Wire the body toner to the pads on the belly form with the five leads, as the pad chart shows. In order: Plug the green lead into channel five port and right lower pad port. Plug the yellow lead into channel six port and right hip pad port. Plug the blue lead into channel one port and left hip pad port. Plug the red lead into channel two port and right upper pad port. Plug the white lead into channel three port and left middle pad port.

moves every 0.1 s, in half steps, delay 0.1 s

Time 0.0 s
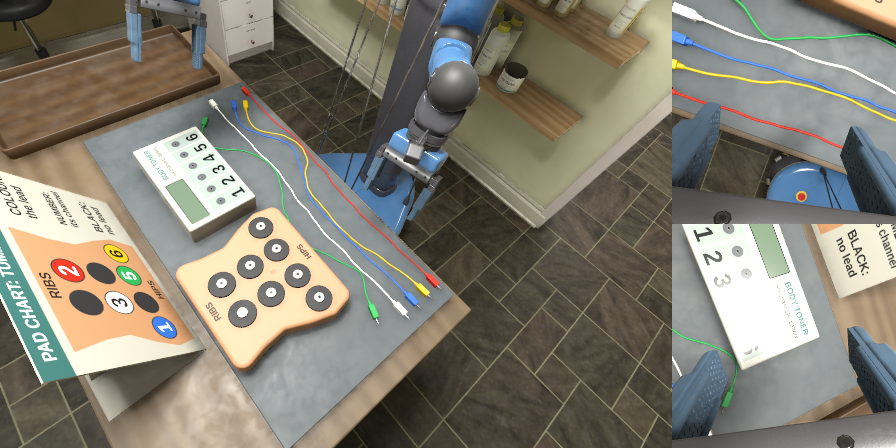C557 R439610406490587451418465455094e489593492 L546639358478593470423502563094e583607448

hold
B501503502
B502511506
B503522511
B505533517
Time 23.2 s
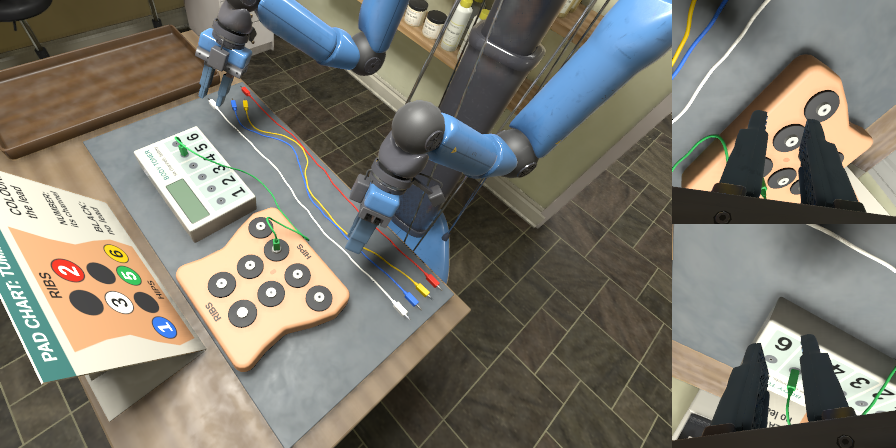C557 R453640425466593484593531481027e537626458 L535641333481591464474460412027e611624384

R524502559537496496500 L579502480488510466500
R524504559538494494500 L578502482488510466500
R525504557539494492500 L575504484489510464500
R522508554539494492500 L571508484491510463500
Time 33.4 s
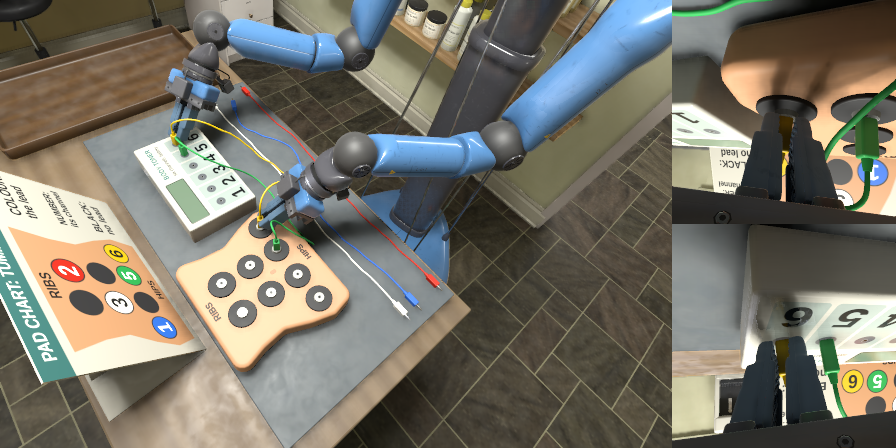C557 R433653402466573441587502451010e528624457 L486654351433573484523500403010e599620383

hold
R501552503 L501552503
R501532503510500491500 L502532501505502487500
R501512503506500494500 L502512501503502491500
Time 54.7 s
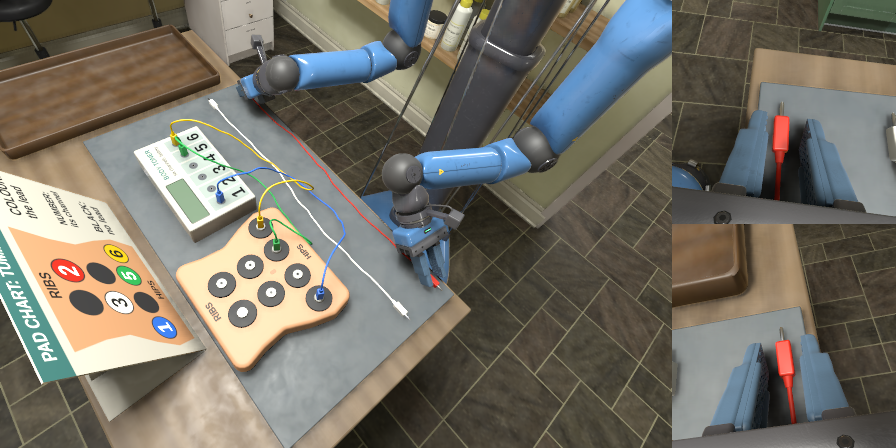C557 R461666465453567558577500564027e560626468 L574666330542569441419500442027e625627391

hold
R500500500500500500472 L500500500500502500472
hold
hold
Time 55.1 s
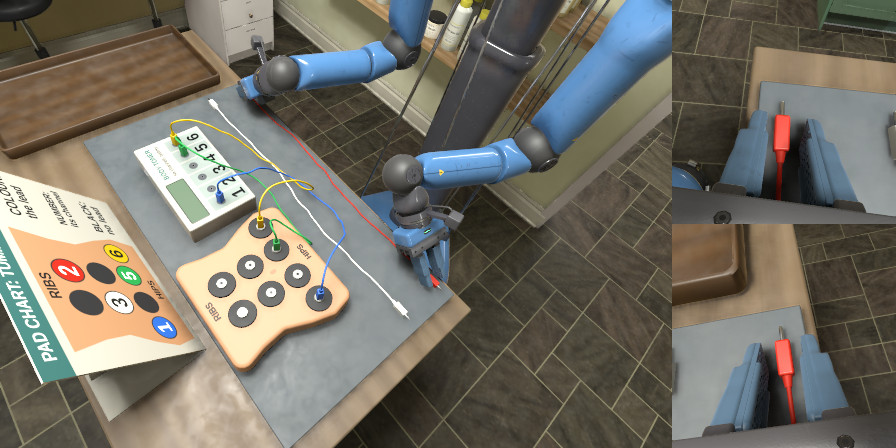C557 R461667465453567558577500564027e560626468 L575666330542569441418500443027e626627391

hold
hold
hold
hold
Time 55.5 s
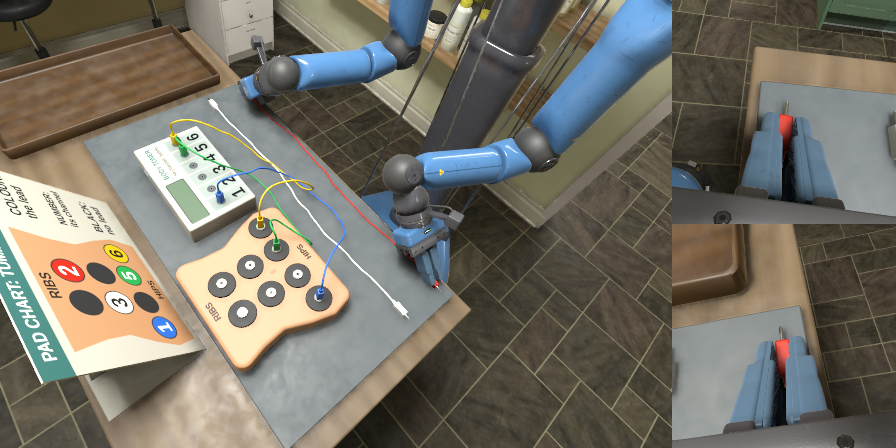C557 R461666465453567558577500564010e560626468 L575666330542569441418500443010e626627391

hold
R503492497499500502500 L499492502499498502500
R504480493495502502500 L496482505498498506500
R507464486484506503500 L488466511499494516500
R512450479473510505500 L482452515499490527500
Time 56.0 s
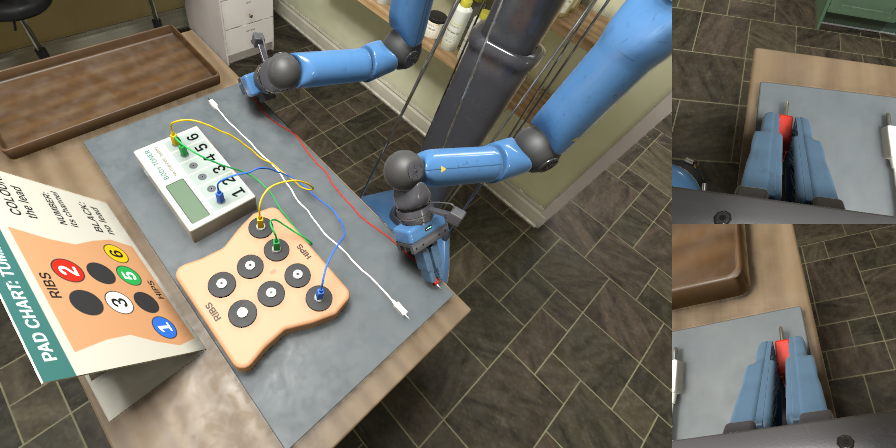C557 R463661462453570553579507561010e560626469 L573661332537572441421492440010e626627391

R512442470467512510500 L472442514499488534500
R509440461465512509500 L463438510499488534500
R506438451465512509500 L452436505498490535500
R502436446465510509500 L445438500500490536500
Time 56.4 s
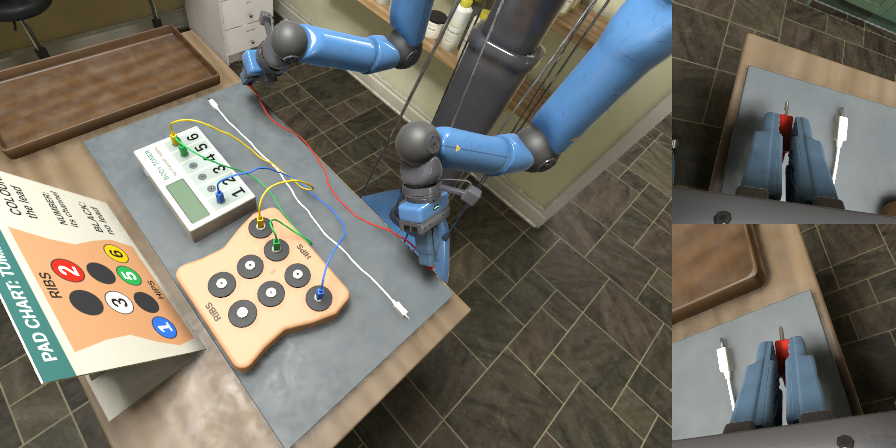C557 R464649455451578540582525551010e560626469 L565649334524579443429474434010e624627391

R496436437463510509500 L434438494500490536500
R493436428461510508500 L425436491500490536500
R491436416462508506500 L415436490502492537500
R491438410463508504500 L405438487502494537500
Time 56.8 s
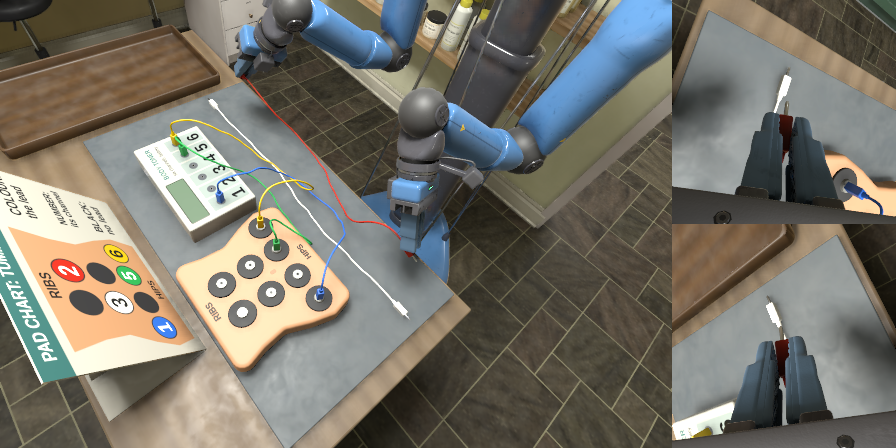C557 R463635439448583520583543535010e551627464 L549635332505584445444457429010e612625387

R491446404463508504500 L400446485504494537500
R490458399463508504500 L396458483506492538500
R489472397463508502500 L393472485506492538500
R490486395462506500500 L391484484507494536500
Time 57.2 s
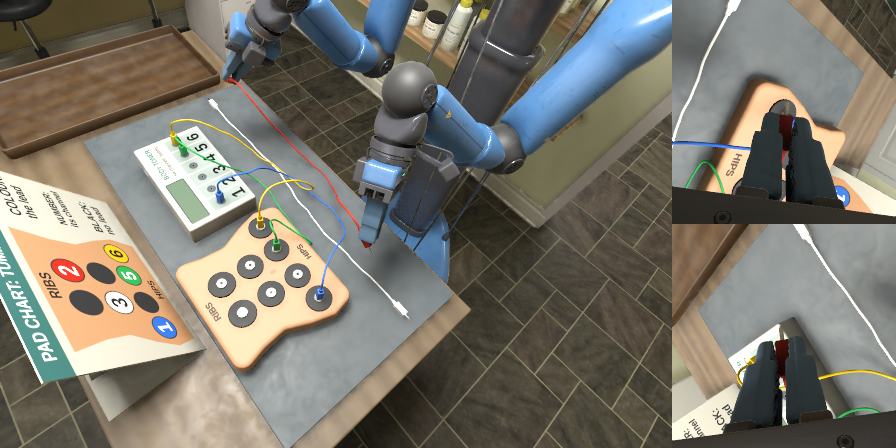C557 R461625417447585500584552516010e540626455 L526626329485584448462447424010e598620381

R490494395462506500500 L389492483509496535500
R490498395463506498500 L389498483511496536500
R488500394466506495500 L389500485514496534500
R488500394468506493500 L389500485515496530500
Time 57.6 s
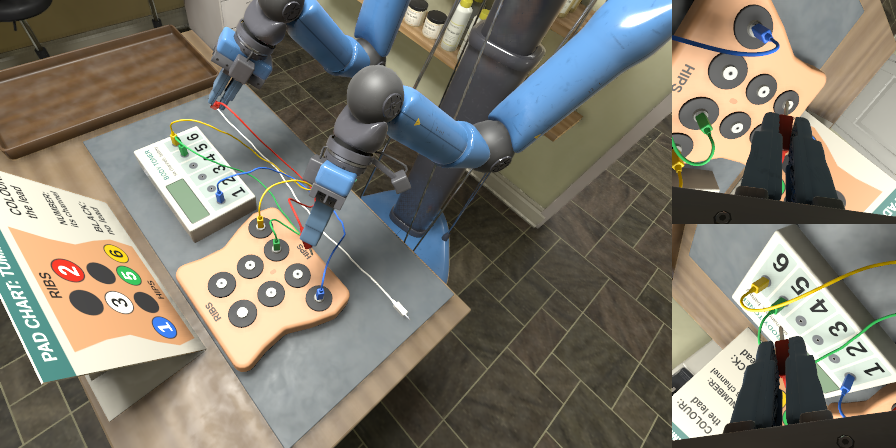C557 R458624391448583478585552495010e535625449 L499624325463582455481446418010e588614377

R488500401469506492500 L394500483516494529500
R489500408469506492500 L404500484516494527500
R491500421472508490500 L418500487519494525500
R492504436473508486500 L434504490519494524500
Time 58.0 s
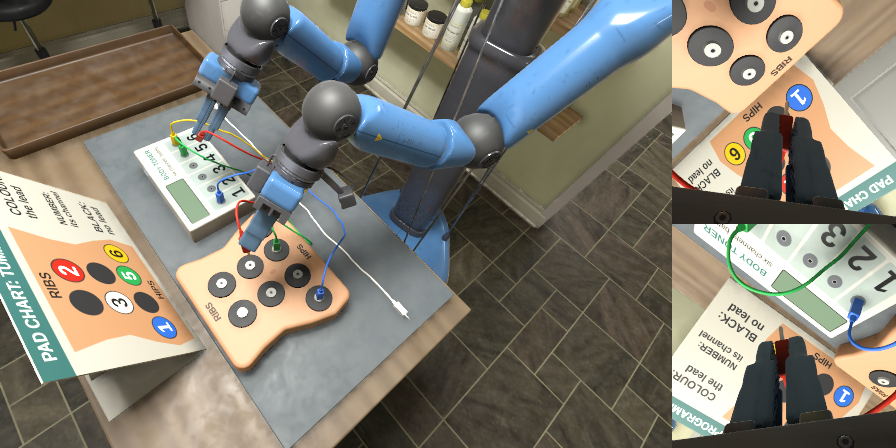C557 R456624373452580465588544482010e529623442 L480624322452579463493454411010e578607372

R493514453475508485500 L452516492521492520500
R494528468476508483500 L467528493523492519500
R495542484478510484500 L480542495523492519500
R498552495479512482500 L492554497524490517500
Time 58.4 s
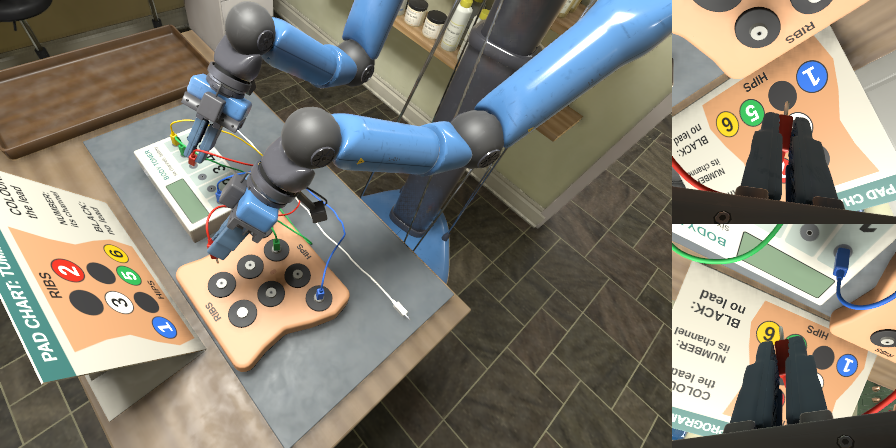C557 R455630365459579454591529469010e529623442 L472630321442577473504470405010e576604368

R499558502481512481500 L501560498525488515500
R499558504481512481500 L503558497525488515500
R500554506483514482500 L503554497525488515500
R503548510482514483500 L503548497523486512500
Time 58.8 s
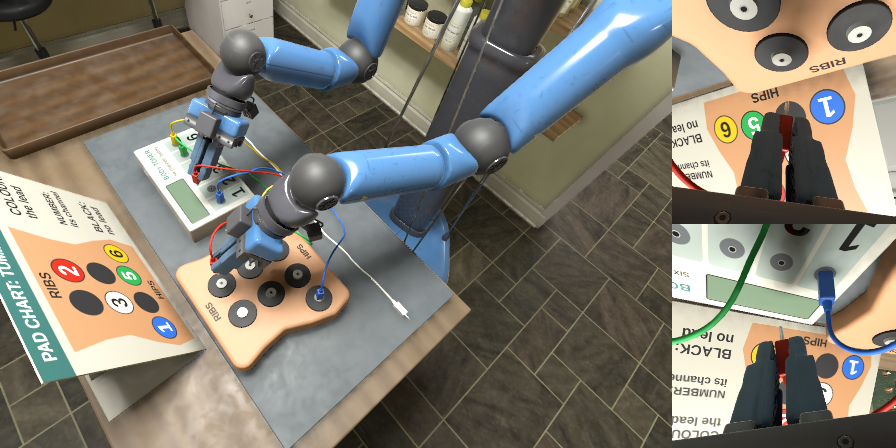C557 R454644366466576445589508456010e531624447 L472644320435574482517492402010e580607367

R509534522487512487500 L503534499518488510500
R515520530492508493500 L502522501510492508500
R516508529495504496500
R512502521 L502502501502500501500
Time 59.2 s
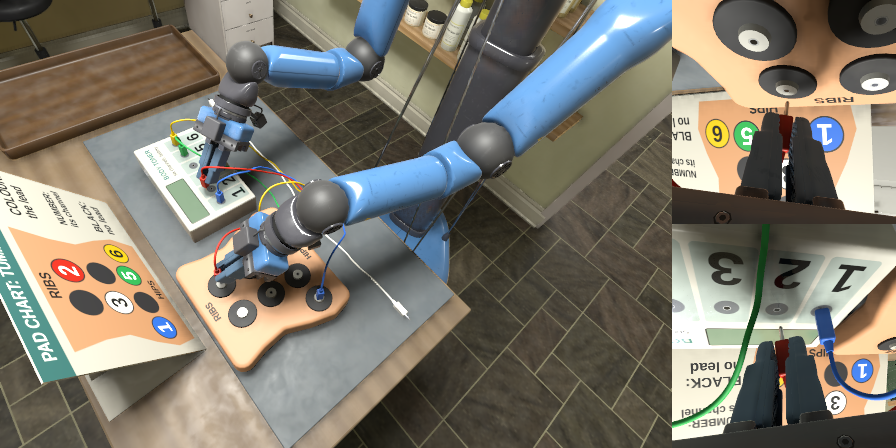C557 R457648371467575443587501451010e537626453 L472648320433572484522499403010e582608367

R507498511
hold
hold
hold
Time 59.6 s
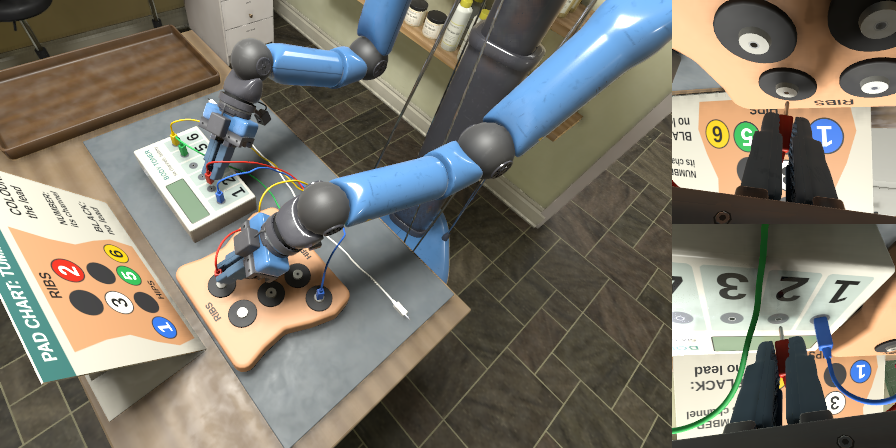C557 R458648372467575442587501451010e538626454 L472648319433573485522500402010e582608366

R498502499 L499500504
R497504501 L499504504
R497506501 L499506504
R500510500 L499508502
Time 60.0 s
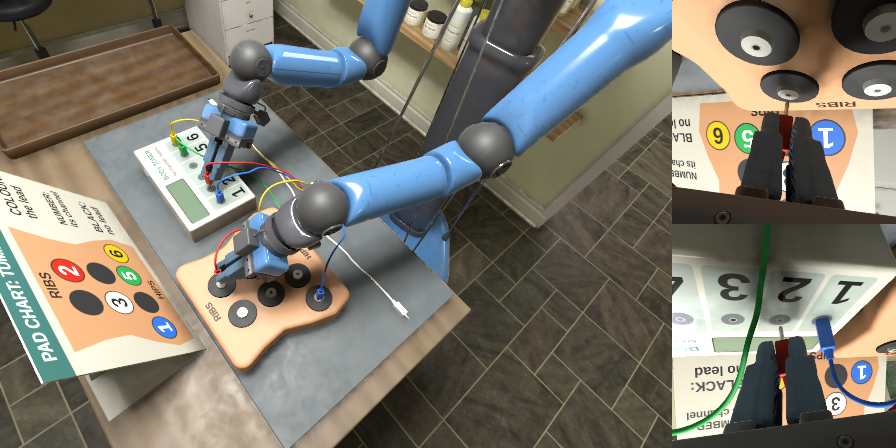C557 R457649372467575442587501451010e538626454 L472649320433573485522500402010e582608367

R500510500 L500510500
R502510501 L502512501
R502520501501500498500 L502520501501500498500
R500532500503500497500 L502534501501500496500
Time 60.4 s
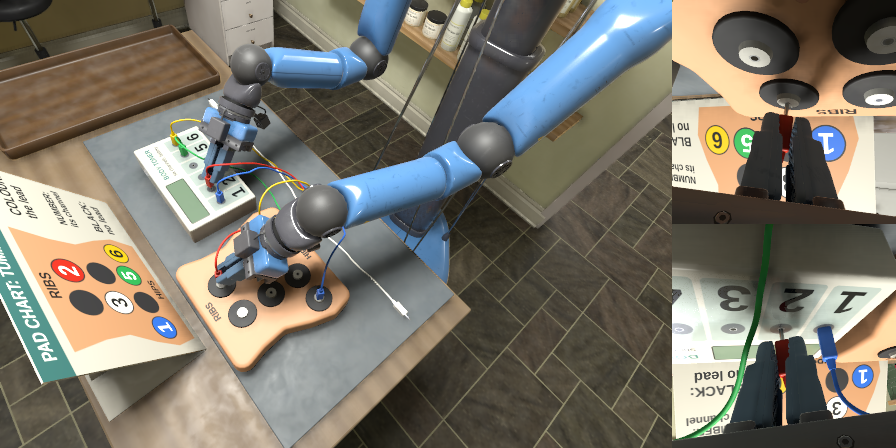C557 R458651372467575442587501451010e538626454 L472651320433572484522500403010e582608367

R500548500506500496500 L501546503503500492500
R500558500511500493500 L501558503504500489500
R500562500 L501560503505502487500
R500564500 L501562503
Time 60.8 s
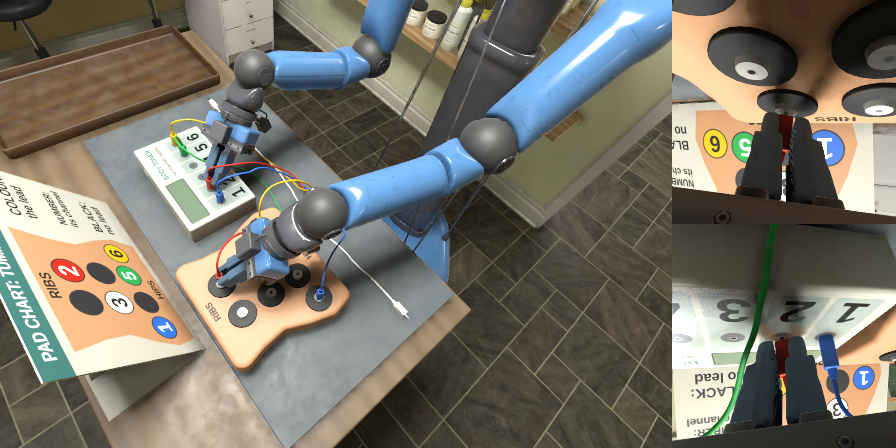C557 R458653372465573441587502451010e538626454 L472653320432571483523498403010e580606366

hold
L501556503
hold
R500554500 L501552503
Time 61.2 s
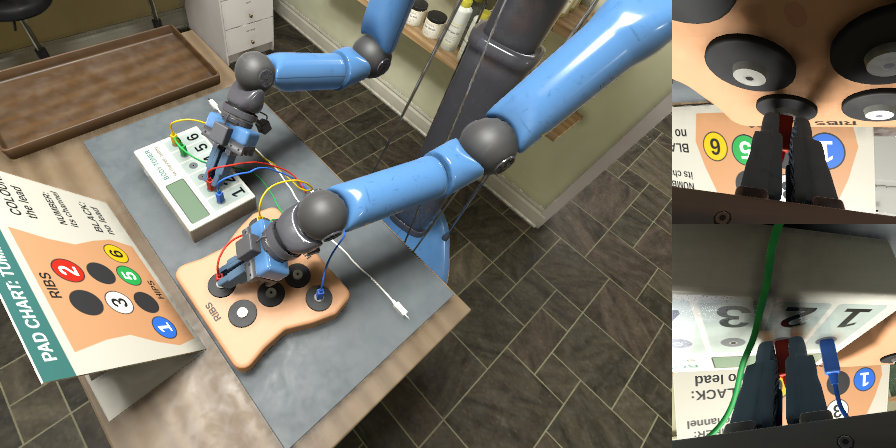C557 R458653372465573441587502451010e538626454 L472654320432571483522499403010e580606366

R500534500510498491500 L501532503506500489500
R500514500506500494500 L499512502504500493500
R500504500504500495500 L499502502504502495500
R500498500 L499496502501502498500
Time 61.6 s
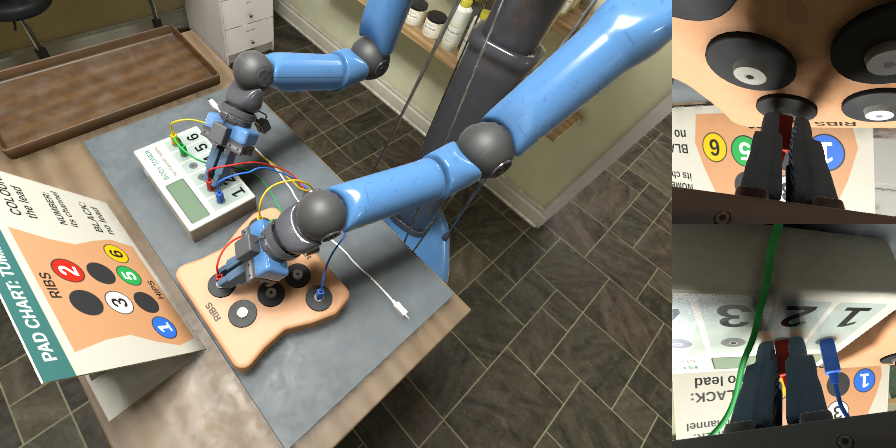C557 R458653372467574442587500451010e539627455 L472654320433573485522500402010e582608367

L499498502500500500500
R500500500 L499500502
R500502500
hold
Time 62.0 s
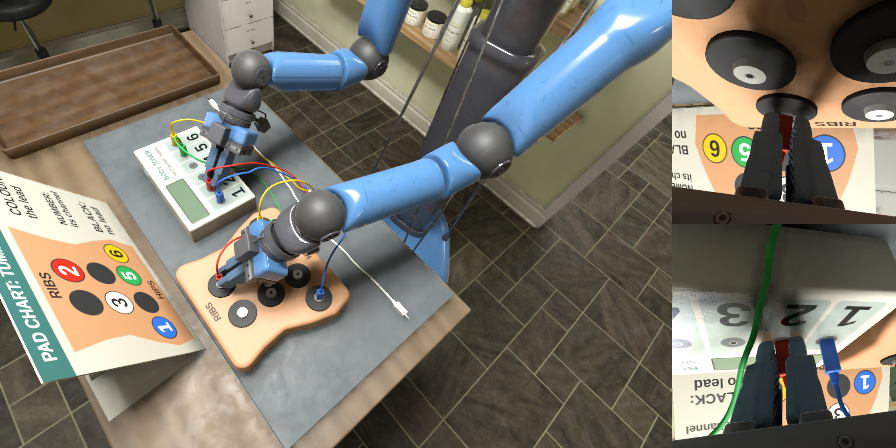C557 R457653372467575442587500451010e538626454 L472654320433573484522499402010e581608366

L501500503
hold
R500502500500500500510 L501500503500500500510
hold
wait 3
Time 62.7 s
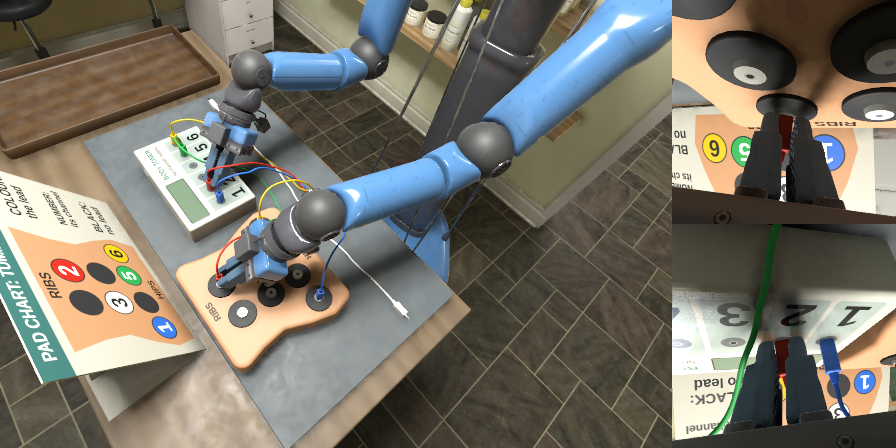C557 R458654372467575443587500451020e538626454 L472654320433573484522499403020e582608367

hold
R499498502
R502490505 L504492499
R506478508 L510478501
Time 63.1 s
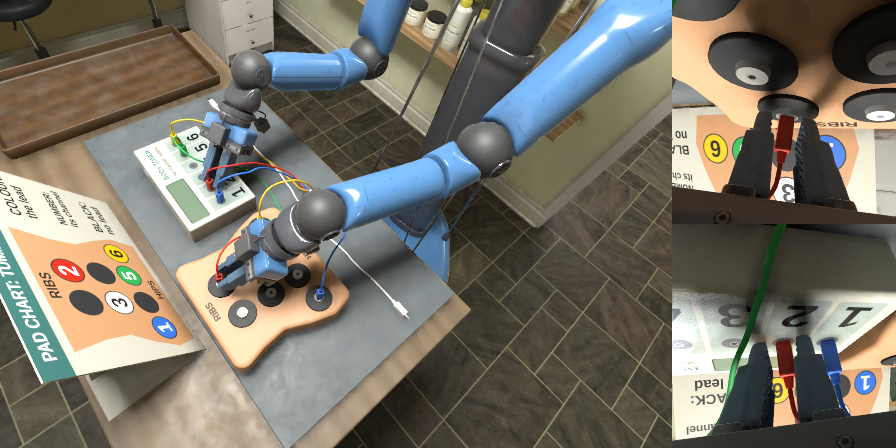C557 R458653373467575442587500451020e539626454 L472653320433573484522499402020e582608367

R510460514503498503500 L518460504496504499500
R512444519506494506500 L521442507493506496500
R511432518511490510500 L521432507486508491500
R506426515516486516500 L518428504481512487500
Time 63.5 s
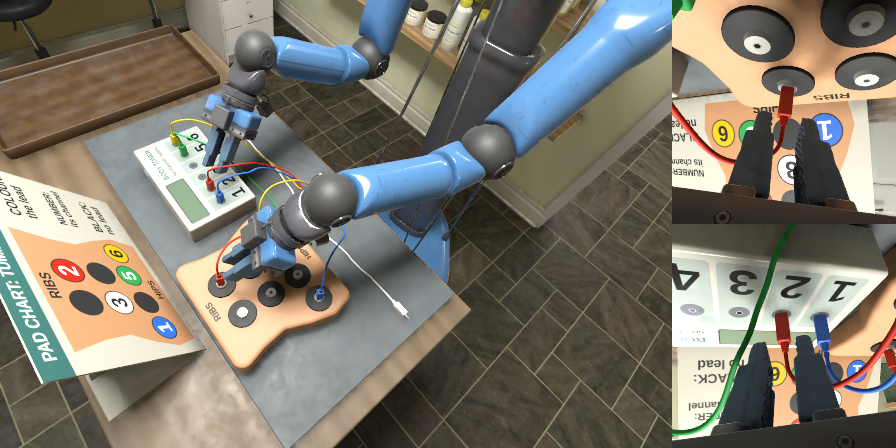C557 R460639377466576445589509456020e538626454 L477640321436575482517491402020e584610368

R500428517517486518500 L518430502477512486500
R497438522519486519500 L523436500475512485500
R494456530519488519500 L534456499475510485500
R491472539519488519507 L543472498477510486507
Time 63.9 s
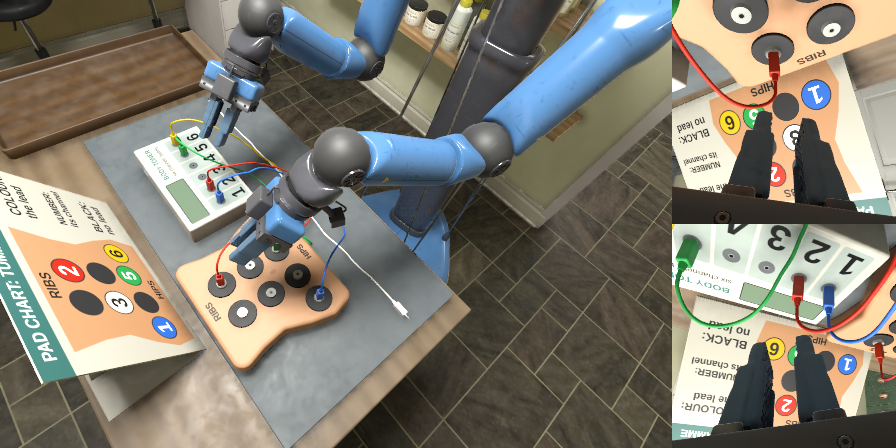C557 R459628381460578452591525466020e535626452 L482628321441577475508474404020e584610370

R489488551521490518500 L556488498479508482500
R486496559522490516500 L565496497479508480500
R484500564525492515500 L573500496479508480500
R482502570525492515500 L578502493480506478500
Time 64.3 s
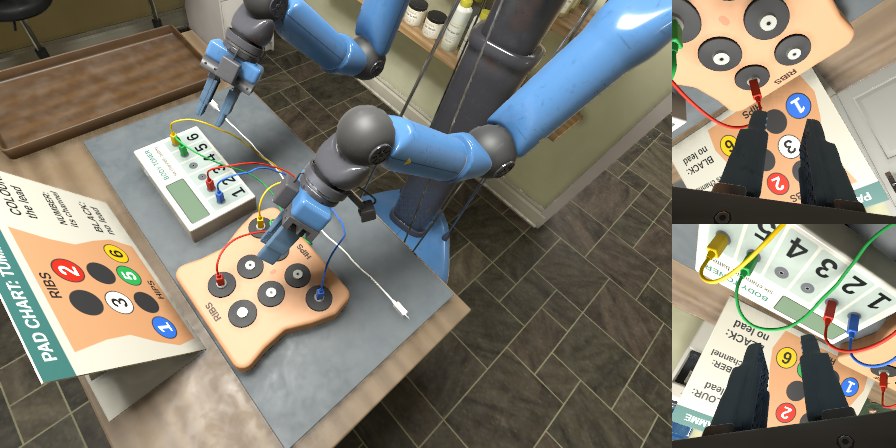C557 R456626396453580463588543481027e537626454 L498627320451580464495457410027e590615373

R483502574527492514500 L580502494482504477500
R483500574528494512500 L580502494483504475500
R482500572530494510500 L580502494484504473500
R482500572532494507500 L580502494487504470500
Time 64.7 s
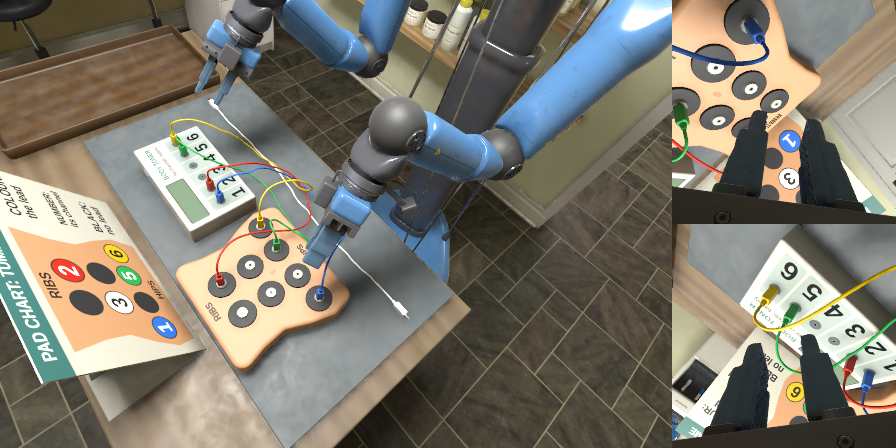C557 R452627412448582478585553496027e538626456 L516627319465583455483448416027e597619376

R481500574534494505500 L581502492488504468500
R481500574534494505500 L581502492488504466500
R482502572535494503500 L580502494491504465500
R482502572538494500500 L578502493493504464500
